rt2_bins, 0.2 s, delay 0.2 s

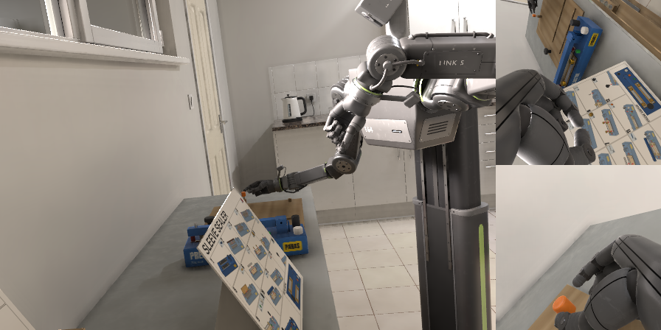R 243 -728 71, 98 0 -18, 0 -100 0, 18, tips 12 18 105, 13 61 106, 5 36 62, -8 34 55, -18 33 50. L 471 268 368, 57 -2 -82, 34 92 21, 0, tips 15 -31 91, 16 -48 92, 6 -37 62, -8 -34 56, -18 -33 50. Base. Camera 1009 1031 535, -40 -90 -18, -90 42 -13

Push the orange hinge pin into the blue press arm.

0 129 128 127 128 128 128 235 128 130 128 128 125 128 128 128 128 128 128 128 128 128 128 128 128 128 128 128 128 255 128 128 128 128 128 128 128 128 128 128 128 128 128 128 128 128 128 128
